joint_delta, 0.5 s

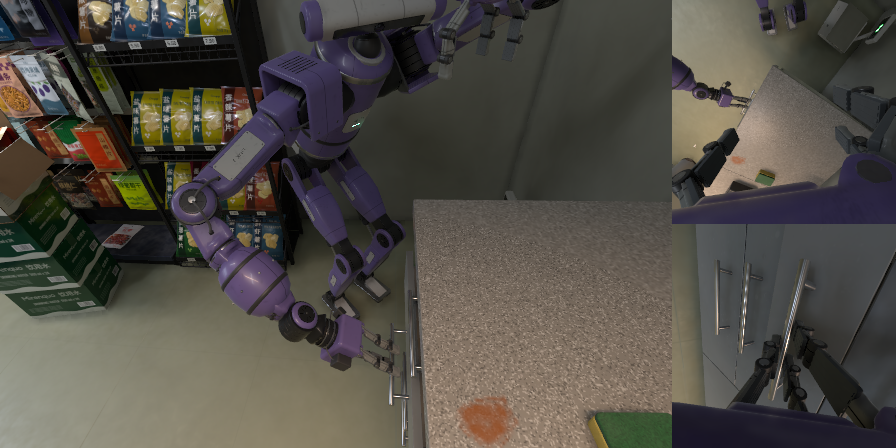R joints 29 78 -28 91 144 -23 2, 579 -342 650, 56 57 -60, 42 42 80, 11. L joints 152 43 -63 83 120 -115 84, 485 -67 1225, 0 0 -100, 0 100 0, 128. Torso joints 317. Camera 857 -634 1447, -62 41 -66, 61 79 -9

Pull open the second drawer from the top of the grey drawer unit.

R272486703471562388365489 L501499500500500500501500
